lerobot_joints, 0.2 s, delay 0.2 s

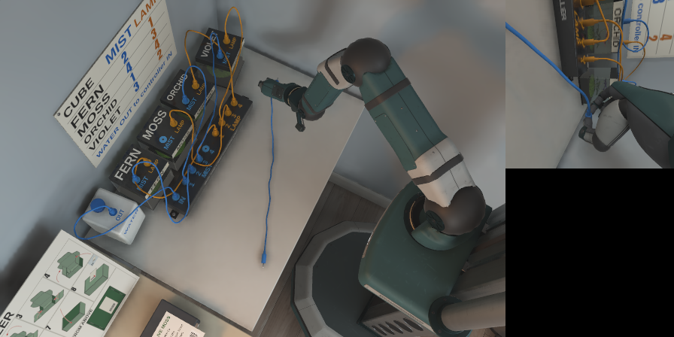R joints 21 65 104 -48 -54, 624 -239 69, 29 -64 -71, 94 33 9, 2, tips 18 34 106, 19 58 107, 7 45 63. Torso joints 725. Base. Camera 253 470 1361, 19 -31 -93, -83 -56 2
{"j1.pos": 21.2, "j2.pos": 64.8, "j3.pos": 104.0, "j4.pos": -47.9, "j5.pos": -54.1, "grip.pos": 2, "thumb_x.pos": 17.5, "thumb_y.pos": 34.5, "thumb_z.pos": 106.1, "index_x.pos": 18.7, "index_y.pos": 58.3, "index_z.pos": 107.2, "middle_x.pos": 6.5, "middle_y.pos": 44.6, "middle_z.pos": 63.0, "t1.pos": 724.9, "forward.pos": 0.0, "left.pos": 0.0, "turn_left.pos": 0.0}

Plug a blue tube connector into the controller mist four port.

{"j1.pos": 18.4, "j2.pos": 52.3, "j3.pos": 115.4, "j4.pos": -46.1, "j5.pos": -31.0, "grip.pos": 0, "thumb_x.pos": 18.9, "thumb_y.pos": 47.5, "thumb_z.pos": 98.7, "index_x.pos": 20.9, "index_y.pos": 46.2, "index_z.pos": 99.8, "middle_x.pos": 6.5, "middle_y.pos": 44.6, "middle_z.pos": 63.2, "t1.pos": 724.8, "forward.pos": 0.0, "left.pos": 0.0, "turn_left.pos": 0.0}
